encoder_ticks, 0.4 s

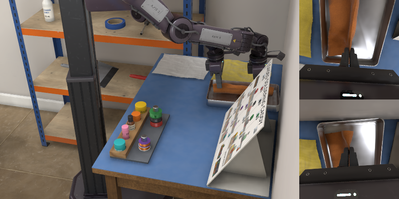R joints 38 -7 -22 36 -8 -66 43, 622 -70 836, 15 -3 -99, -23 -97 0, 2. L joints 12 -2 -39 74 -5 -77 31, 459 -30 835, 15 -3 -99, -23 -97 0, 2. Torso joints 885. Base. Camera 196 -1566 1755, -2 84 -54, 100 -1 -4
2483,1970,1796,2455,1955,1296,2537,2,2179,2020,1610,2893,1989,1176,2396,2,885,0,0,2048

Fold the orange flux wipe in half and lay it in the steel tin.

2476,1985,1803,2441,1948,1323,2529,3,2202,2010,1576,2839,1967,1208,2451,3,884,0,0,2048
